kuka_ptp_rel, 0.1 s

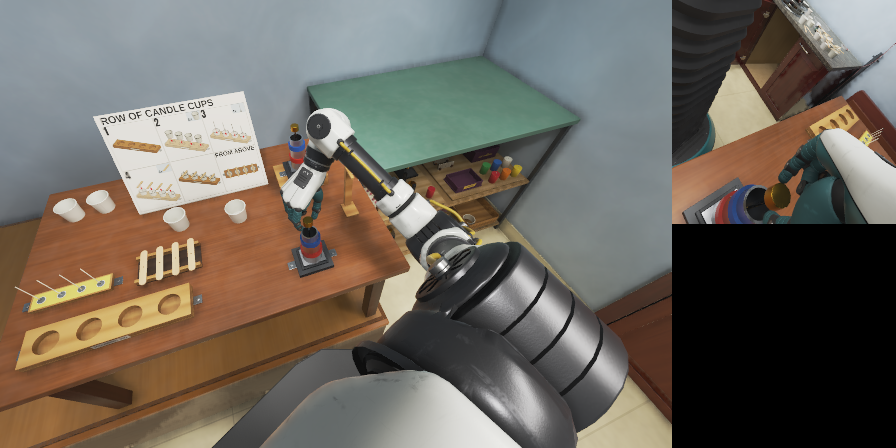R joints 19 40 103 83 -109 -68, 402 -315 180, 0 1 -100, -6 100 1, 18, tips 15 24 124, 15 70 126, 6 44 74, -10 41 66, -22 39 60. Torso joints 445. Base. Head -45 52. Camera 44 -59 721, 44 -43 -79, -70 -71 0

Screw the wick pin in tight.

PTP_REL {A1 -0.26, A2 0.24, A3 0.10, A4 0.16, A5 0.56, A6 0.22}
GRIP(13.4)
SET_thumb({thumb_x -0.1, thumb_y 5.2, thumb_z 0.0})
SET_index({index_x 0.2, index_y -6.4, index_z 0.8})
